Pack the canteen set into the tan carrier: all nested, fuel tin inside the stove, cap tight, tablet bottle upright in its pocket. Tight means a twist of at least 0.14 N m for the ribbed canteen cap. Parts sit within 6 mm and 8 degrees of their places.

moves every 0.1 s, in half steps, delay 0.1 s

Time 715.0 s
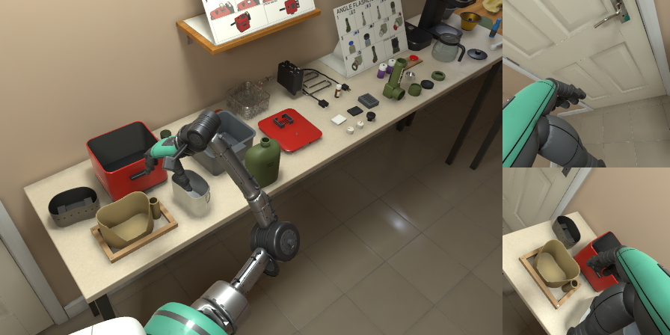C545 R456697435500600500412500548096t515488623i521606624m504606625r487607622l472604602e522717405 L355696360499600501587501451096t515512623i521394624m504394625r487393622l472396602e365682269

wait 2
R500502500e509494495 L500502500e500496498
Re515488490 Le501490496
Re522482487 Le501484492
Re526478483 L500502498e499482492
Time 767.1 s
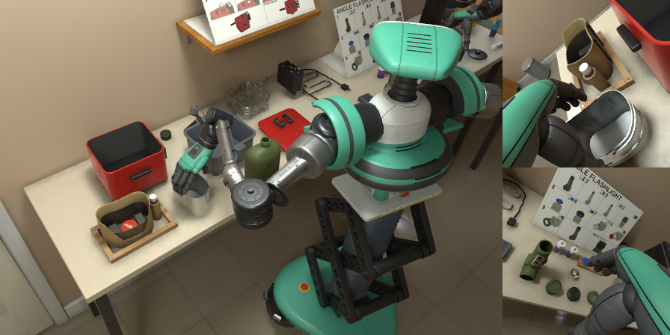C545 R689697612500600500458500591096t515488623i521606624m504606625r487607622l472604602e731698529 L462750484499600501575500566093t515507624i521399625m504399625r488399622l472399604e508699419

L500514500t499488500i500513500m500512500r500511500l501508503
Lt499487500i500507500m500512500r500511500l500508502
Lt500494500i500503500m500501500r500506500
Lt501484500i500506501m500501500r500501500
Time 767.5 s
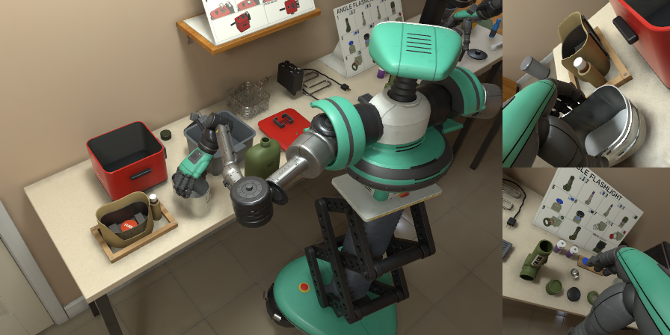C545 R689697612500600500458500591096t515488623i521606624m504606625r487607622l472604602e731698529 L462754484499600501575500566073t515498624i521410625m504411625r488411622l473410609e508698419

Lt501475499i500510501m500502500r500501500
L500498500t500472499i500512501m500504500
L500482500i500514500m500505499l500502501
L496460498502504500500t500475498m500506499l500503501e507488495
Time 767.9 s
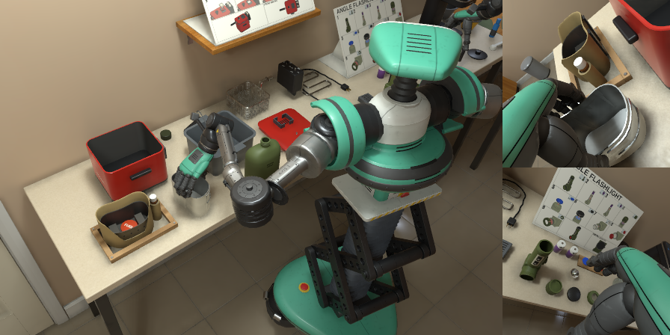C545 R689697612500600500458500591096t515488623i521606624m504606625r487607622l472604602e731698529 L463754484499600501575500566071t516496624i521409625m504410626r487410622l472412609e508698419

L483438490502518500500m500507499e520484482
L470420480500534502500t499476498l500502500
L457410472500548502500
L448406467500558500500
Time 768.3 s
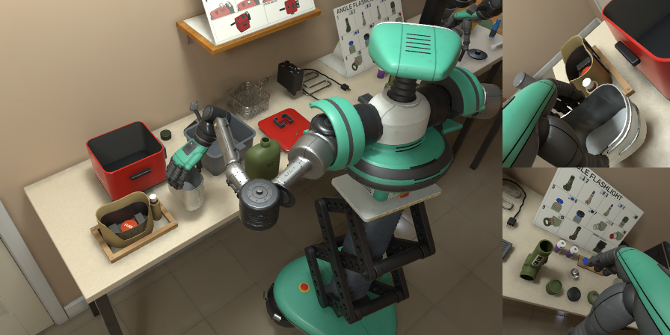C545 R689697612500600500458500591096t515488623i521606624m504606625r487607622l472604602e731698529 L458740481499600501585500552071t516496624i521409625m504410625r487410622l472413609e512696415

L443414460500564500500
L441426460500566502500e537516478
L441450460500568502500e528520485
L441472460500570502500e522516489
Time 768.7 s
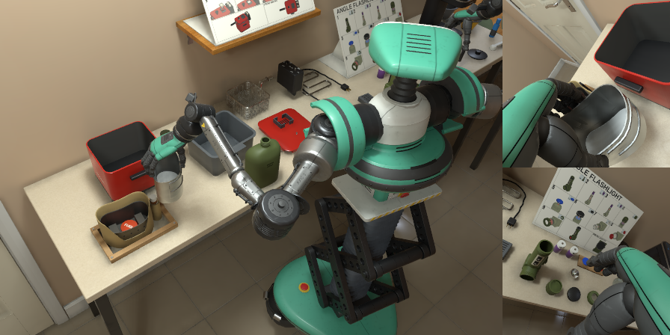C545 R689697612500600500458500591096t515488623i521606624m504606625r487607622l472604602e731698529 L446723473499600502600501509071t516496624i521409625m504410625r487410622l472413609e521697409

L441490458500570502500e508514497
L439498458500570502500e495520505
L439502458500568502500
L439500460500568502500
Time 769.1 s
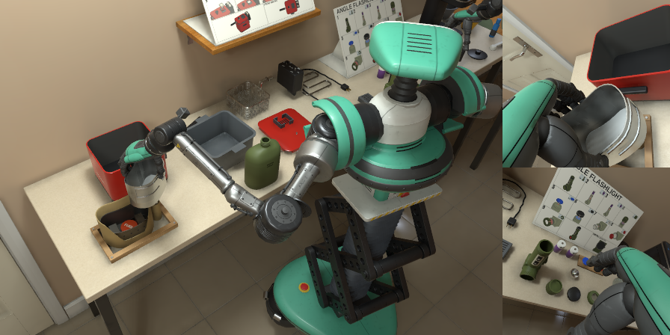C545 R689697612500600500458500591096t515488623i521606624m504606625r487607622l472604602e731697529 L433721464500600502591501459071t516496624i521409625m504410625r487410622l472413609e523701409

L441496460500570502500
L443500460500568502500
L450508465499558504500
L463514473498544504500
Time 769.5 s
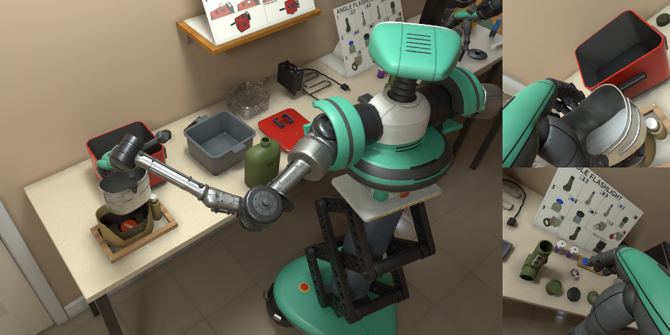C545 R689697612500600500458500591096t515488623i521606624m504606625r487607622l472604602e731698529 L421721456500600502561502421071t516496624i521409625m504410625r487410622l472413609e512701416

L480512483498524502500
hold
hold
hold
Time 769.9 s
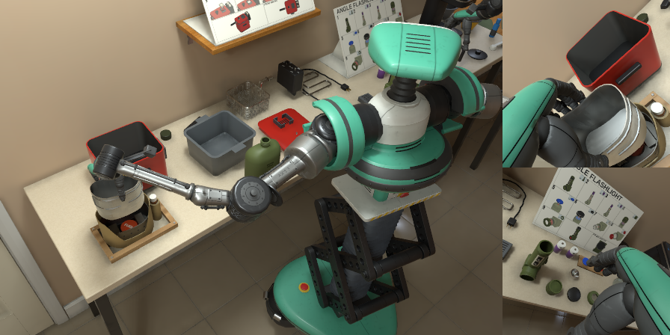C545 R689697612500600500458500591096t515488623i521606624m504606625r487607622l472604602e731698529 L417724453499600502548502412071t516496624i521409625m504410625r487410622l472413609e506699421

hold
hold
Lt498475498l501501500
L500498498
hold
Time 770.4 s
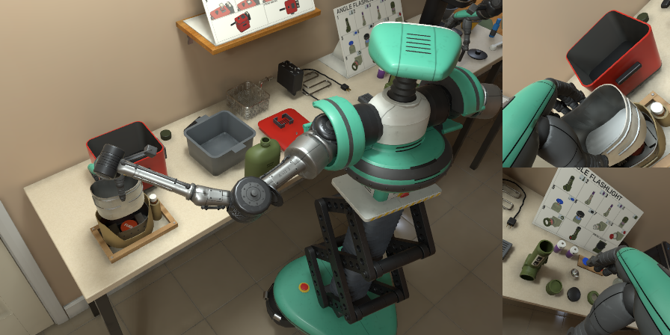C545 R689697612500600500458500591096t515488623i521606624m504606625r487607622l472604602e731698529 L417724453499600502548502412071t515496624i521409625m504410625r487410622l473413609e506699421

hold
hold
L504520502498500502500
L508544503
L506560501498500502500
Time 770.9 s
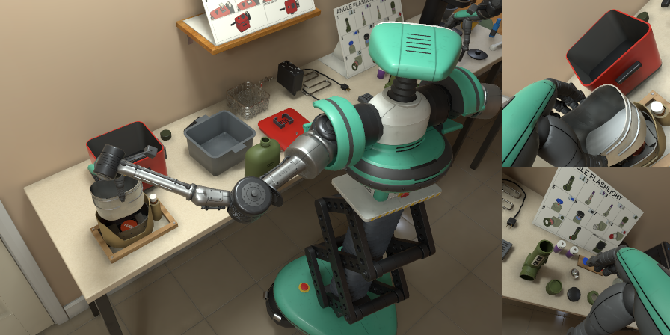C545 R689697612500600500458500591096t515488623i521606624m504606625r487607622l472604602e731698529 L417725453498600501548502412071t515496624i521409625m504410625r487409622l473413609e506700421

L502564498
L502562498t501475498e506524497
L502556500
L500542502
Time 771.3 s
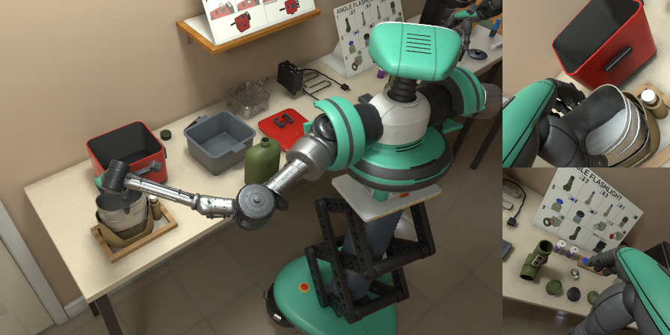C545 R689697612500600500458500591096t515488623i521606624m504606625r487607622l472604602e731698529 L418739453498600500548501412071t515496624i521409625m504410625r487409622l473413609e509704419

L500528500
L500512500
hold
hold
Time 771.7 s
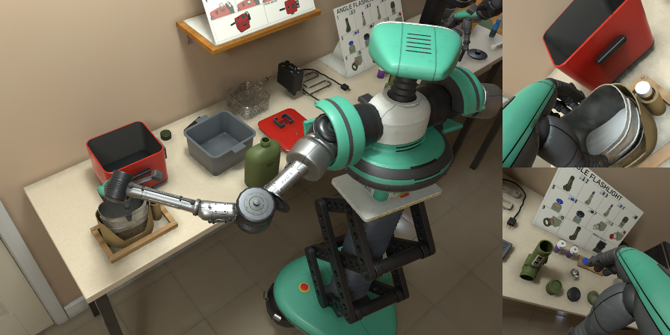C545 R689697612500600500458500591096t515488623i521606624m504606625r487607622l472604602e731698529 L418746453498600500548501412071t515496624i521409625m504410625r487409622l473413609e510706419

Lt500488500i500507500m500503500r500501500l500501500
Lt499500500i500501500m500501500r500501500l500499500
L502496500t500501500i500499500m500499500r500499500
L502492500t500501500i500498500m500498500r500498500l501500500
L504468502500502500500t500501500i500497500m500497500r500497500l500499500
L513446510500504500500t500502500i500497500m500497500r500496500l500497500
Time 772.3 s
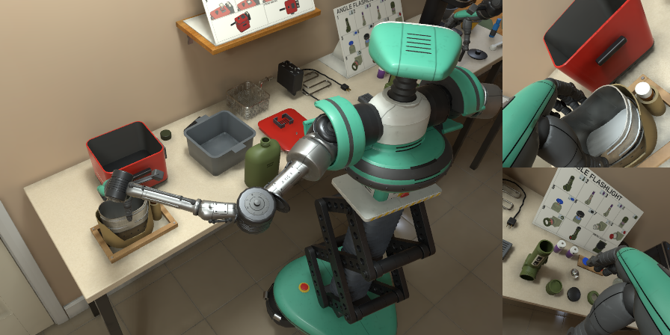C545 R689697612500600500458500591096t515488623i521606624m504606625r487607622l472604602e731698529 L418744453498600500548501412076t515498624i521407625m504408625r487408622l473413609e510706419

L540444531500512500500t500506500i500495500m500495500r500495500l499491497
L570456551500520498500t500496500i500504500m500503500r500503500l500505501
L588470568500524498500t500489500i500511500m500510500r500510500l500508501
L596484573500526498500i500513500m500512500r500511500l500509502
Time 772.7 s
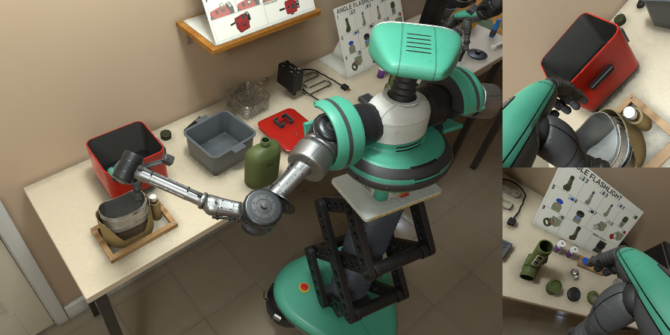C545 R689697612500600500458500591096t515488623i521606624m504606625r487607622l472604602e731698529 L428734461498600500539501408078t515500624i521406625m504407625r487406622l473411608e513704416

L599490575500528498500t500497500i500501500m500503500r500506500l500501500e530520484
L599492575502528498500t500494500i500503500m500501500r500506500l500501500e526518487
L597490575502528498500t500499500i500503500m500502500r500502500e519510490
L599490575502528498500t500496500i500505500m500505500r500504500e513504494
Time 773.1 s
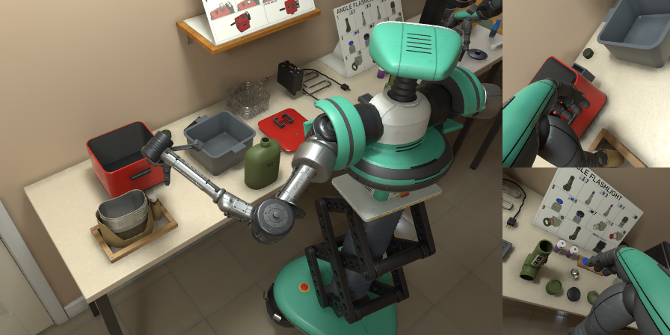C545 R689697612500600500458500591096t515488623i521606624m504606625r487607622l472604602e731698529 L449732477497600500520501402061t515490624i521414625m504414625r487417622l473416609e520707412

L599490577502528498500t500501500i500501500m500501500e506508499
L599490575500528498500t500491500i500504500m500502500
L597488575500530498500t500498500i500502500m500502500
L599490575502530498500t500494500i500503500
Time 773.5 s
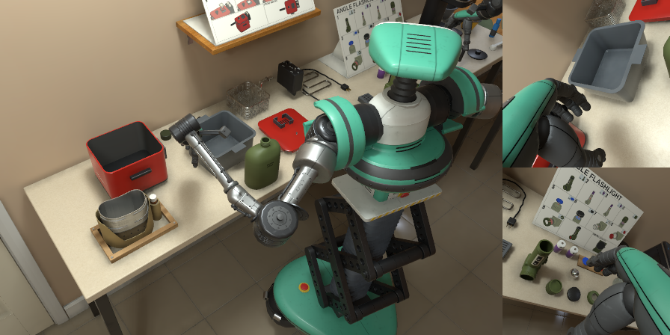C545 R689697612500600500458500591096t515488623i521606624m504606625r487607622l472604602e731698529 L469729492497600500500500400053t515486624i521419625m504417625r487419622l473417609e522708411

L599492577502528498500t500502500i500501500e478500515
L599490575501528496500i499500500e469498518
L597490575500528498500i500499500e461490525
L597490575500528498500e454488530
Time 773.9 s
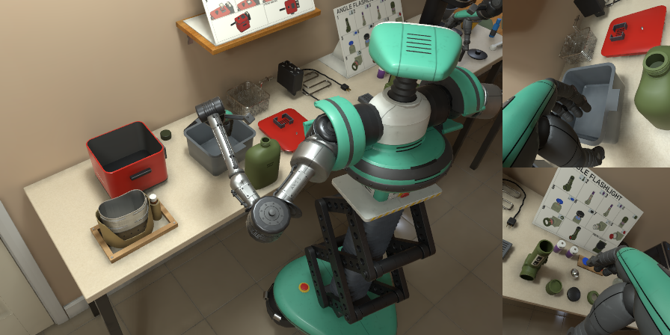C545 R689697612500600500458500591096t515488623i521606624m504606625r487607622l472604602e731698529 L490727508498600501479500402051t515486624i521420625m504419625r487419622l473417609e517707413

L597490575502528498500
L597490575502526498500
L597490575500526498500
L597488575500528498500
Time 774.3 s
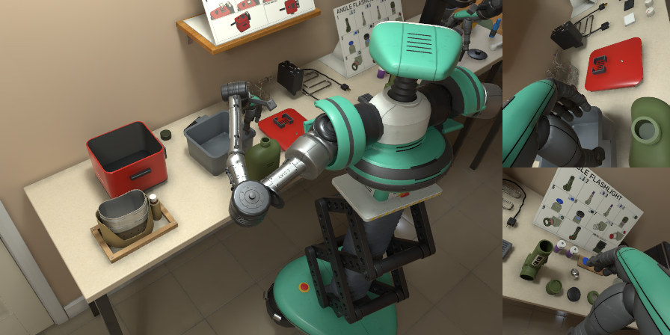C545 R689697612500600500458500591096t515488623i521606624m504606625r487607622l472604602e731698529 L511725524498600501460500408052t515486624i521419625m504419625r487419622l473417609e506703421

L597490575502528498500
L597490575502528498500
L597490575502528498500
L597488577500526498500
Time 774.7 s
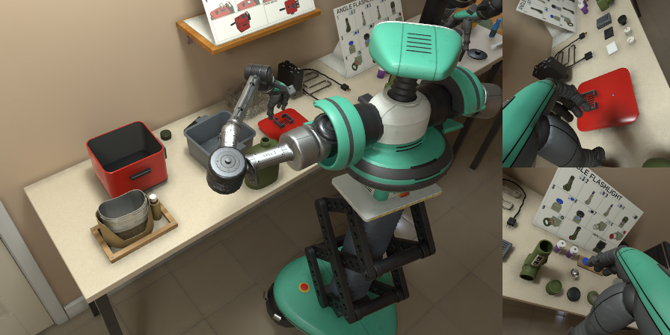C545 R689697612500600500458500591096t515488623i521606624m504606625r487607622l472604602e731698529 L531723540499600501442500419052t515486624i521419625m504419625r487419622l473417609e492694440

L597488577500526498500
L597490577502528498500e487454637
L595490575502528500500e501452637
L592490572502526500500e514458631
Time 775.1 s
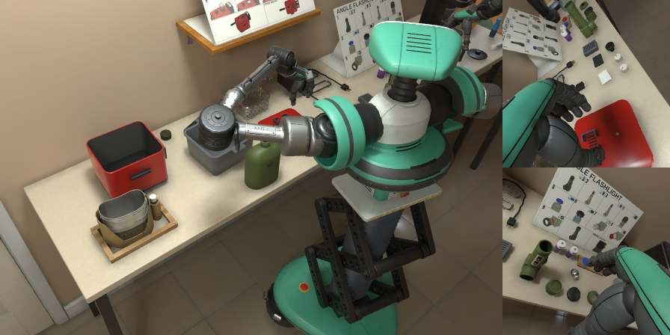C545 R689697612500600500458500591096t515488623i521606624m504606625r487607622l472604602e731698529 L552721555499600501427500432052t515486624i521419625m504419625r487419622l473417609e485684469

L579492562502520498500
L558492548502516498500
L531494526
L511496509
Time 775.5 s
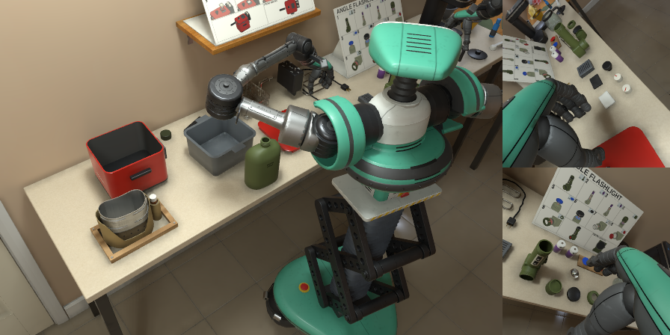C545 R689697612500600500458500591096t515488623i521606624m504606625r487607622l472604602e731698529 L567719567499600501418500443052t515486624i521419625m504419625r487419622l473417609e488678492

hold
L498500500
hold
hold
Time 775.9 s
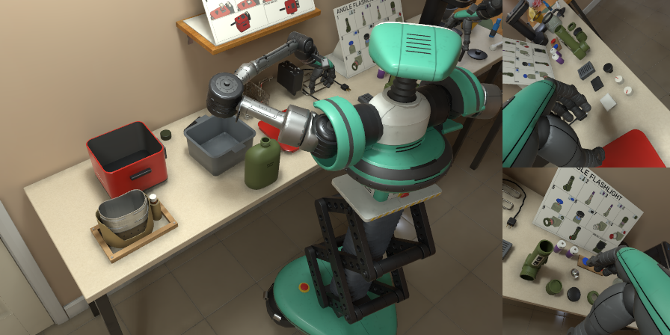C545 R689697612500600500458500591096t515488623i521606624m504606625r487607622l472604602e731698529 L567719567500600501418500443052t515486624i521419625m504419625r487419622l473417609e489678494

L500500502
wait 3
B499502500
B497506500
B494513500
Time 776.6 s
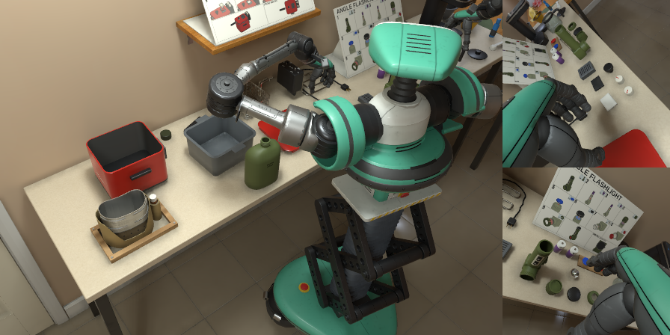C545 R689697612500600500458500591096t515488623i521606624m504606625r487607622l472604602e730698529 L567719568500600501418500443052t515486624i521419625m504419625r487419622l473417609e489678494

B490520500
B486527500
B483533500
L497498496 B481538500
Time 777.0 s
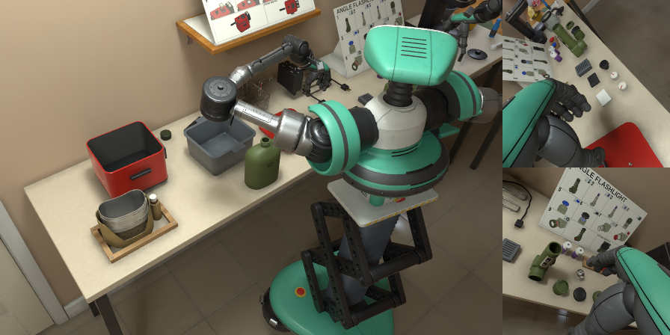C545 R684697606499600500458500591096t515488623i521606624m504606625r487607622l472604602e725698523 L562720561499600501418500443052t515486624i521419625m504419625r487419622l473417609e483678487

B479541500
B478544500
B477546500
B476548500
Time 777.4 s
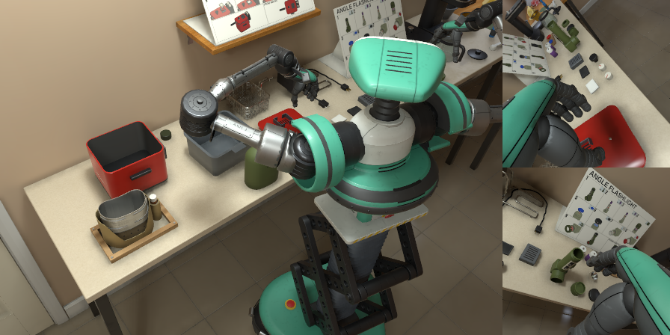C545 R672697590500600500458500591096t515488623i521606624m504606625r487607622l472604602e713698508 L550719546500600501418500443052t515486624i521419625m504419625r487419622l473417609e471678472

B475548500
B476547500
B478544500
B479541499
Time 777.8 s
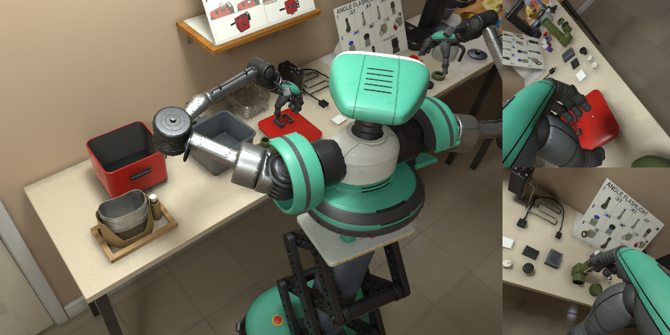C545 R659697575500600500458500591096t515488623i521606624m504606625r487607622l472604602e699698490 L537719530500600501418501443052t515486624i521419625m504419625r487419622l473417609e457678455

B481537499
B484533500
B487527501
B489520500
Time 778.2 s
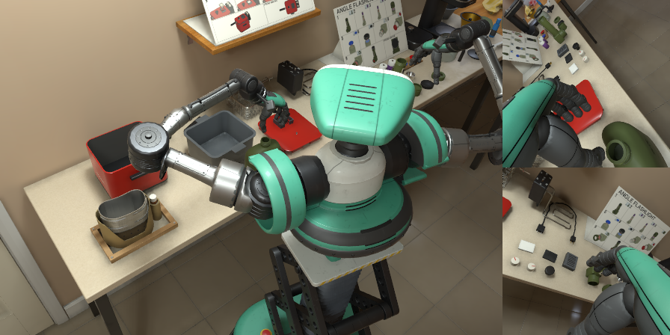C545 R646696558500600500458500591096t515488623i521606624m504606625r487607622l472604602e687698476 L524719514500600502418501443052t515486624i521419625m504419625r487419622l473417609e446678441

B493513500
B497507500
hold
hold
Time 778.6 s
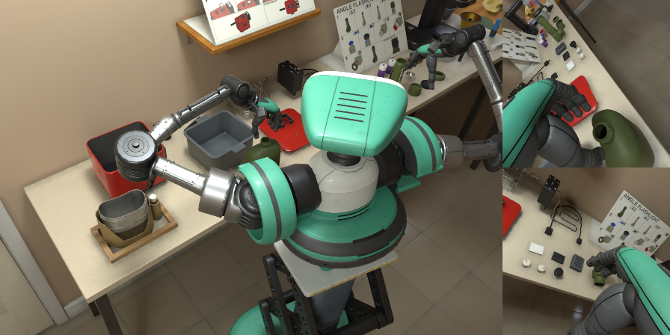C545 R641696552500600500458500591096t515488623i521606624m504606625r487607622l472604602e683698470 L519719508500600502418501443052t515486624i521419625m504419625r487419622l473417609e441678435

hold
hold
hold
L498500502500486500500
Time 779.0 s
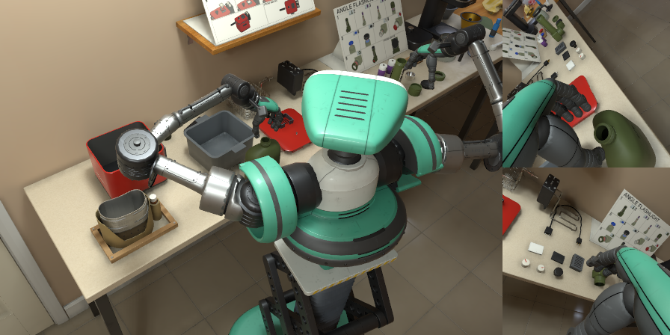C545 R642697553500600500458500591096t515488623i521606624m504606625r487607622l472604602e683698470 L520719509500600501418500443052t515486624i521419625m504419625r487419622l473417609e441678435

L495500505500472500500
L495500507500466500500
L495500505502468500500
L498500502500480500500
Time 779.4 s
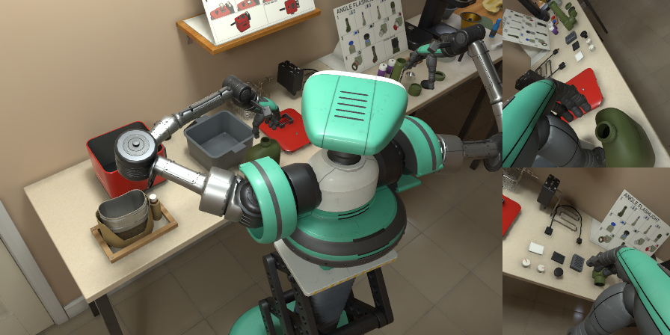C545 R642697553500600500458500591096t515488623i521606624m504606625r487607622l472604602e683698470 L519719510500600501428501431052t515486624i521419625m504419625r487419622l473417609e441676434

hold
hold
L500500502
L500502500
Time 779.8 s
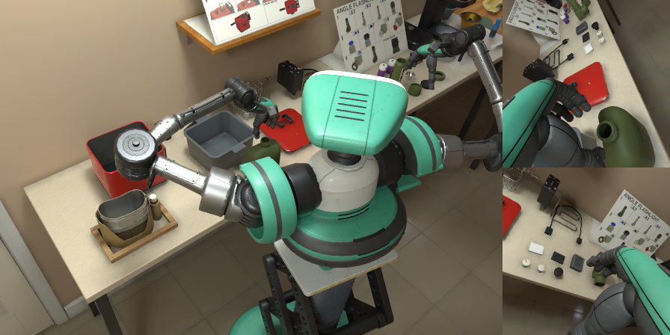C545 R642697553500600500458500591096t515488623i521606624m504606625r487607622l472604602e683698470 L518720510500600501434501424052t515486624i521419625m504419625r487419622l473417609e441676433

L505518495500500498500
L509536491
L509542493
L504540497t500497500i500503500m500503500r500503500l500503500e501504504
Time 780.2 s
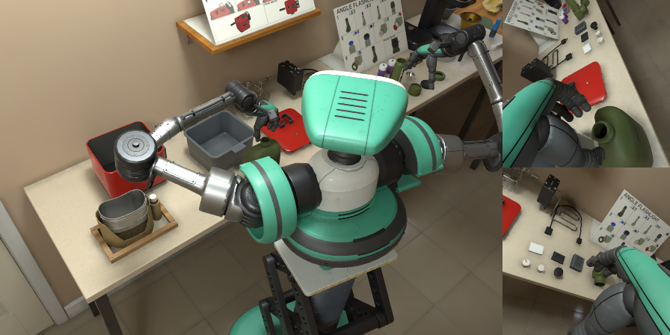C545 R642697553500600500458500591096t515488623i521606624m504606625r487607622l472604602e683698470 L519723509500600501434501425052t515486624i521419625m504419625r487419622l473417609e441677434

L502534498t500492500i500508500m500509500r500509500l500508500
L500526500t500488500i500512500m500512500r500512500l500512500
L500514500t500489500i500512500m500512500r500512500l500511500
Lt500489500i500512500m500513500r500513500l500511500
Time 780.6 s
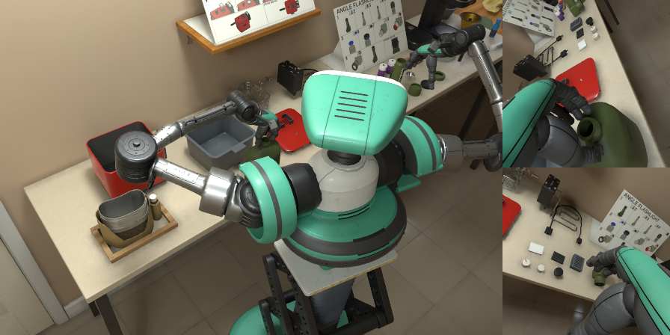C545 R642697553500600500458500591096t515488623i521606624m504606625r487607622l472604602e683698470 L520731509500600501434501425038t515480625i521426625m504427626r487427622l473424609e440679434

Lt500490500i500505500m500506500r500506500
L498502498498500500500t500502500i500506500m500507499r500506500
L498502498t500498499i500502500r500504500l500505500
Lt501488497i500506498r500504500l500506500
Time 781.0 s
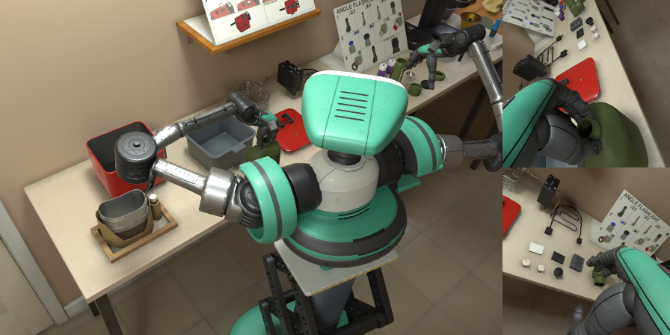C545 R642697553500600500458500591096t515488623i521606624m504606625r487607622l472604602e683698470 L520731509501600502434502425026t515476626i521435626m504434626r487438622l473435609e440679434

L500502500t502477494i500508497m501504498
L500500500t502471491i499510496m501505497
L500484500t502473492m501507498
L494466499t502476492i499513496m500507498
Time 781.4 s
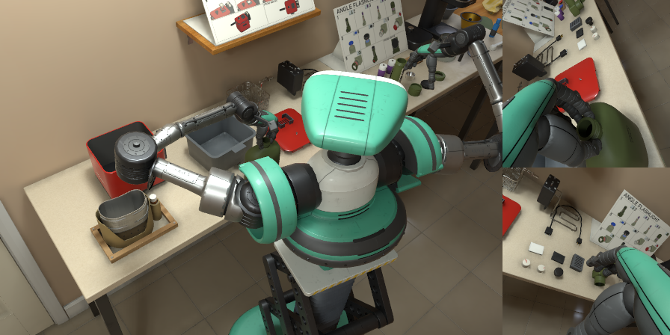C545 R642697553500600500458500591096t515488623i521606624m504606625r487607622l472604602e683698470 L520731509501600501434501425023t515474625i522436625m504435625r487442622l473440609e440679434

L471452486t502479493i499515495
L447450471i499516495
L425452456
L412456450
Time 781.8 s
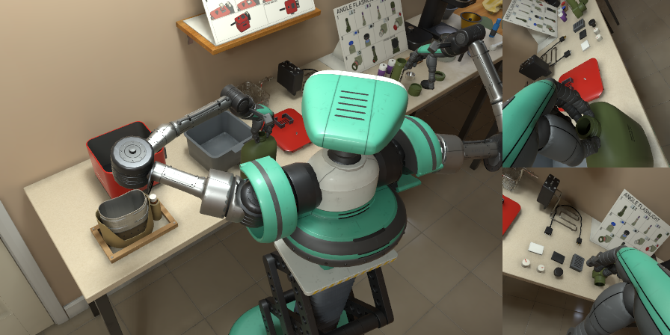C545 R642697553500600500458500591096t515488623i521606624m504606625r487607622l472604602e683698470 L515723506501600501434501424022t515472624i521434626m503435626r487442622l473441609e439678427

L406458448
L406458448
L406458450
L406458450500502500500
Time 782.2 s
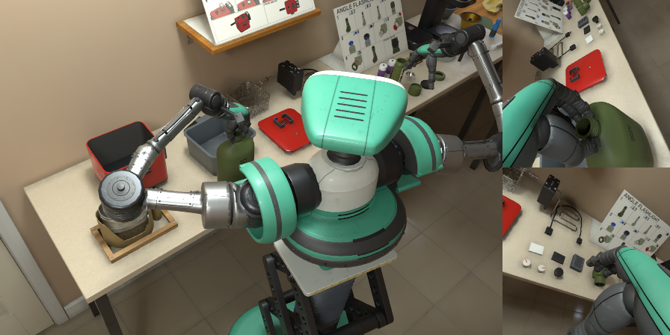C545 R642697553500600500458500591096t515488623i521606624m504606625r487607622l472604602e683698470 L495714495501600501435502424022t515472624i521434626m503435626r487442622l473441609e437684407

L406458448
L406458448
L406458450
L404458449
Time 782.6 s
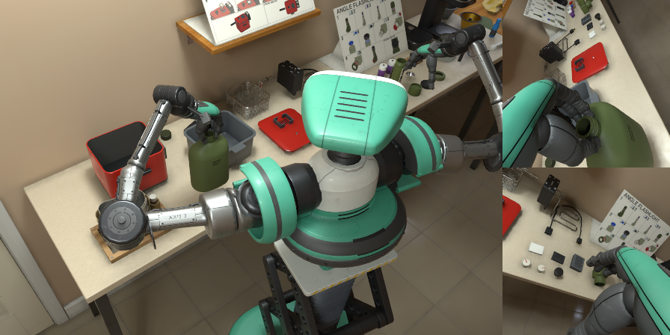C545 R642697553500600500458500591096t515488623i521606624m504606625r487607622l472604602e683698470 L476705484501600502434502425022t515472624i521434626m503435626r487442622l473441609e440689392

L404458449
L404458449
L404462448498502500500
L402470447
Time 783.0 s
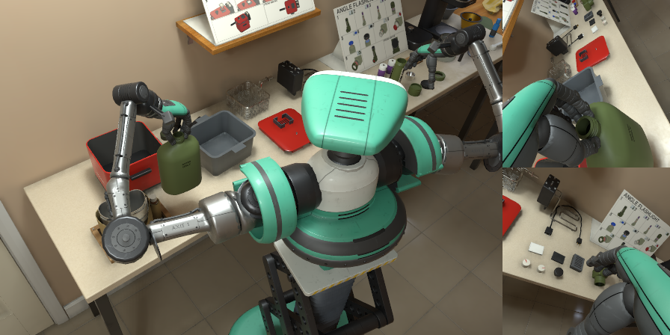C545 R642697553500600500458500591096t515488623i521606624m504606625r487607622l472604602e683698470 L456697474501600502434502425022t515472624i521434626m503435626r487442622l473441609e442691385

L402480447e501506496
L400488445e500506498
L400494445e498502502
L404498449e498496504
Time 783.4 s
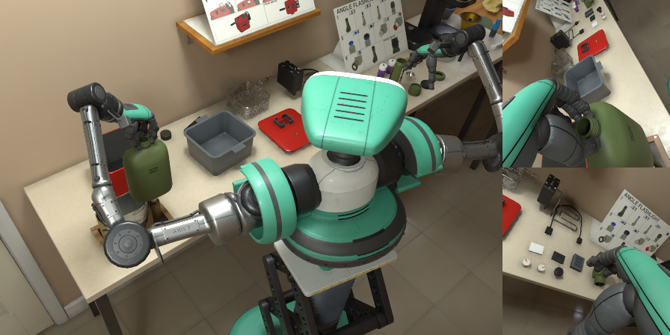C545 R642697553500600500458500591096t515488623i521606624m504606625r487607622l472604602e683699471 L438693464502600502433502425022t515472624i521434626m503435626r487442622l473441609e443692384

L423510458e498498502
L445518469e500500500
L470514484e500502500
Le500500502
